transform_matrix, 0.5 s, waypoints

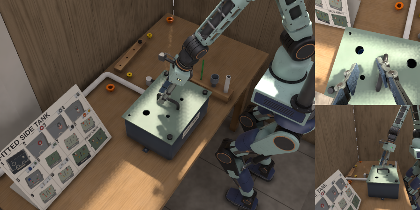R 403 337 244, 35 20 -92, 49 -87 -1, 44. Base. Camera -113 1114 1324, 36 -52 -78, -82 -57 -1
matrix: 0.798 0.493 0.347 0.403 0.449 -0.870 0.202 0.337 0.402 -0.005 -0.916 0.244; gripper: 0.044
base: 0.000 0.000 0.000

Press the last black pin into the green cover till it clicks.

matrix: 0.877 0.268 0.399 0.545 0.243 -0.964 0.113 0.202 0.415 -0.002 -0.910 0.235
